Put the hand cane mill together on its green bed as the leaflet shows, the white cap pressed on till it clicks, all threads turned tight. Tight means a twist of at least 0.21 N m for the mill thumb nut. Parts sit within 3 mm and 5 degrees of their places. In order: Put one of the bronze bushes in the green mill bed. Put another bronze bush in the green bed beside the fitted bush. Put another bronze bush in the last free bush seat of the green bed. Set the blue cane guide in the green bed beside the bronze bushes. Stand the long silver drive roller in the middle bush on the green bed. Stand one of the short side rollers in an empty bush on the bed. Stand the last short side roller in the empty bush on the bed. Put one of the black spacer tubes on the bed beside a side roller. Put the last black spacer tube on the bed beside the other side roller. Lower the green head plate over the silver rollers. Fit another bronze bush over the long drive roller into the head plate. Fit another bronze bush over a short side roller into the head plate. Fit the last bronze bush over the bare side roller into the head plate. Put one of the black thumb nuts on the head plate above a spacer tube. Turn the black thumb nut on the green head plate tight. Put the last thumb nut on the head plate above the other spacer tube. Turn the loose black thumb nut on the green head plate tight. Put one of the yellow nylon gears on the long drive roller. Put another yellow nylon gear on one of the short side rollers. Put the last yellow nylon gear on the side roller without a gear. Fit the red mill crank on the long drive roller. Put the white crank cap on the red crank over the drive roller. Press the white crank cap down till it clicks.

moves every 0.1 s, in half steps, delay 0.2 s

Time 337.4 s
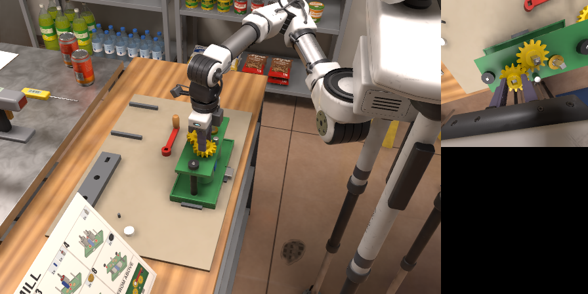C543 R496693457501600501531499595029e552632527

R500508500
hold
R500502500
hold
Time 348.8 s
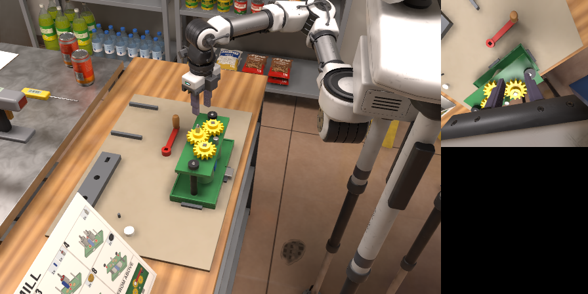C543 R490689492500600499558500581041e571637532

R432562578501460502500
R445558564501468502500
R461554547503476501500
R476544528503486501500e487532500
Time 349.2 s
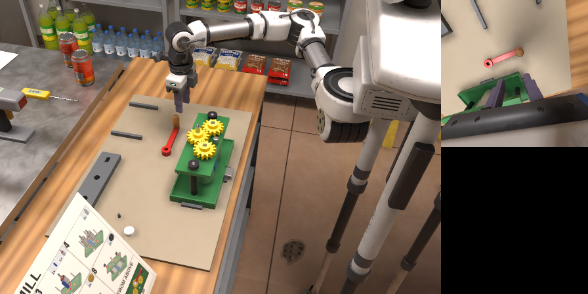C543 R476701509501600499532500595041e563646533

R489534513501494502500
R496522502
R500510500
hold
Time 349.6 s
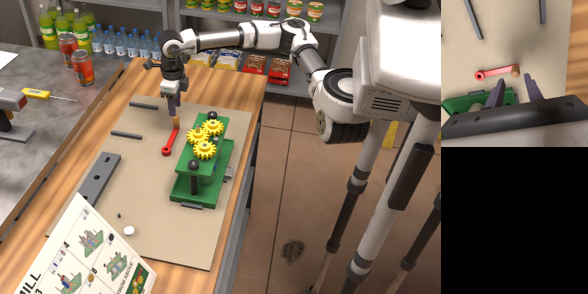C543 R470710515501600500520500598041e559653533

hold
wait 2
R501518502
R504538503
R504552503
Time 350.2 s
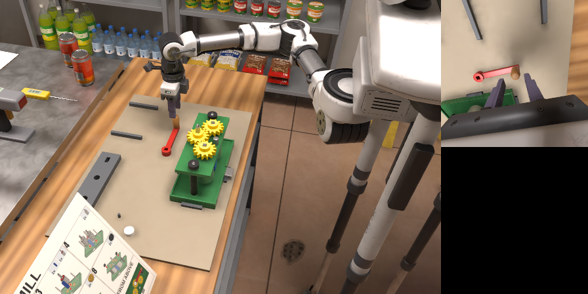C543 R470712515500600500520500598041e559653533

R501552502
R500542500
R500528500
R500512500
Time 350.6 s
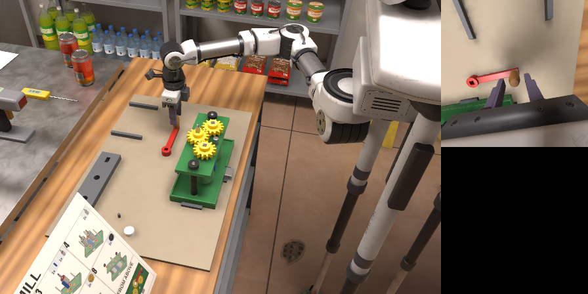C543 R470720516500600500520500598041e559657533

hold
hold
R500500500500500500460
hold
hold
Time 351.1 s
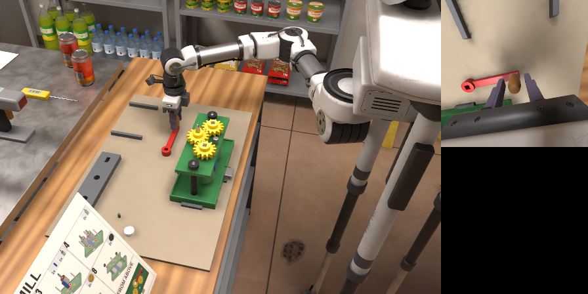C543 R470724516500600500520500598041e559659533

hold
hold
hold
R500496500
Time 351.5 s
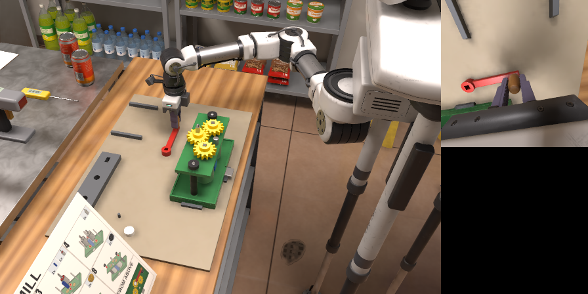C543 R470724516500600500520500598023e559659533

R500482500
R502460499
R509428495
R517402489
R528388481
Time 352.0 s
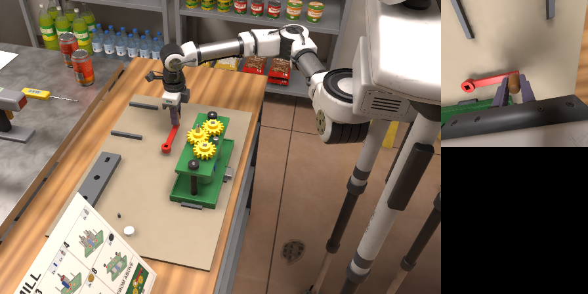C543 R471719516500600500520500598023e559657533

R539384471
R548386466
R553390464
R558398459499502498500e540454495
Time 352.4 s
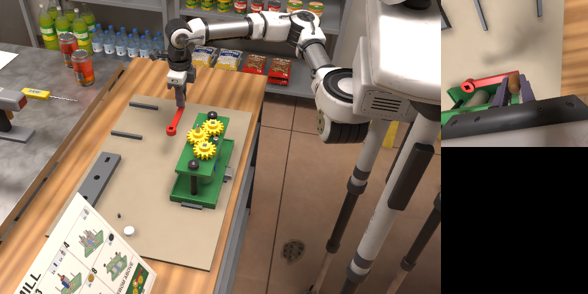C543 R477697511500600500520500598023e564646533

R561406457
R558422459
R553444464
R539478471
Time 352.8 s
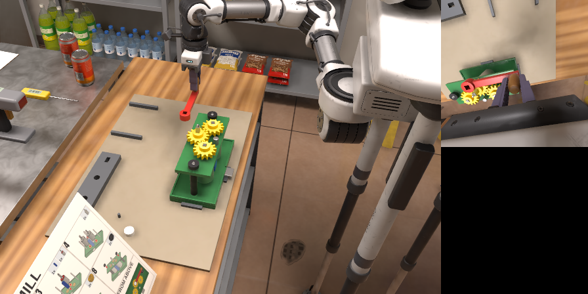C543 R489676503500600501521499598023e572636532

R527508482
R513524491
R505524497
R500516500
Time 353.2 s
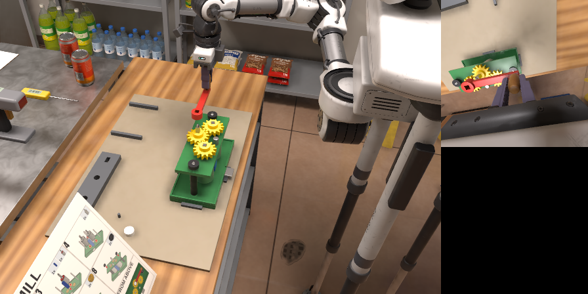C543 R496673498501600501521499598023e578633531

hold
hold
hold
hold
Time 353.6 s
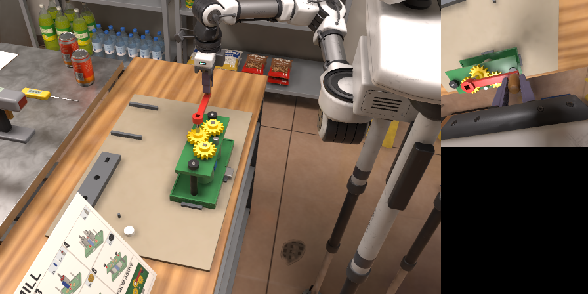C543 R497676498501600500521499598023e579634532

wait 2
R499502498
R499506498
R499510498
R500512500
R500512500
R500512500
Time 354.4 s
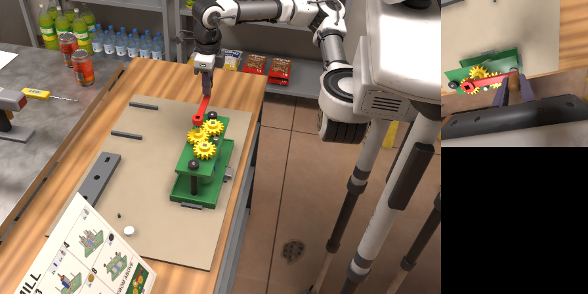C543 R496678498501600500521499598023e578635532

R500510500
R500510500
R500510500
R500512500
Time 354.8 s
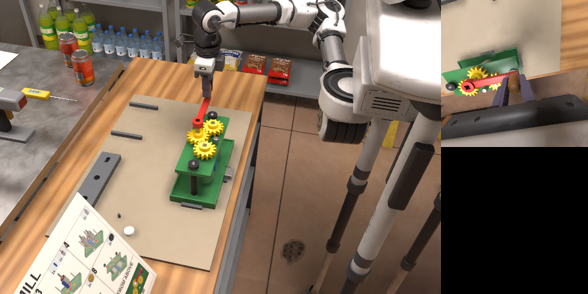C543 R496680498501600500521499598023e579636532

R500512500
R500512500
R500512500
R500512500
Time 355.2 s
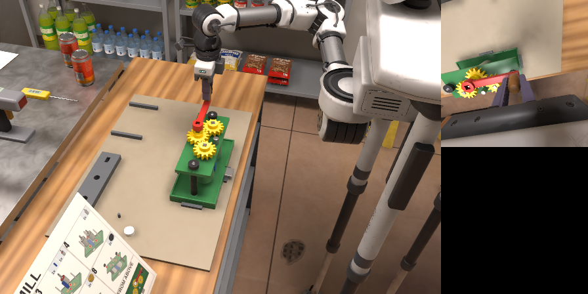C543 R496682498501600500521500598023e579637533

R500512500
R500510500
R502508499
hold
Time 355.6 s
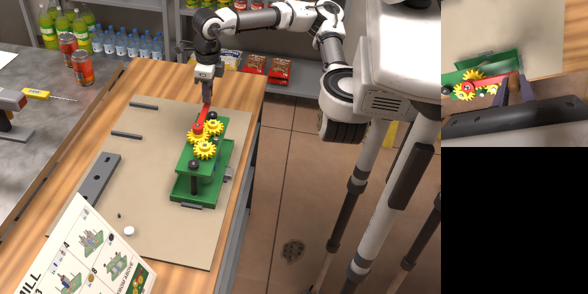C543 R496685498501600500521499598023e579638533

hold
R499500498500500500500
hold
hold
hold
R500502500500500500515
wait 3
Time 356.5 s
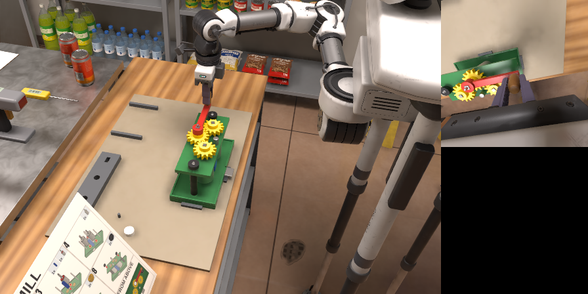C543 R496686498500600500521500598023e579639533

hold
hold
R500490500
R500472500
